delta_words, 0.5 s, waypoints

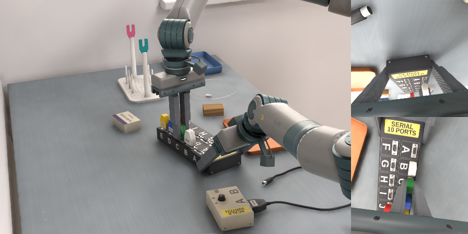R -17 646 1349, 1 100 0, -85 0 -52, 14. L 75 683 1265, -37 72 59, -85 0 -53, 96. Camera 1505, -2 41 91, 100 5 0

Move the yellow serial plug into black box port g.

R left 1 up 9 away 1 tipaway 0 open 20 L down 5 away 1 tipaway 0 close 10
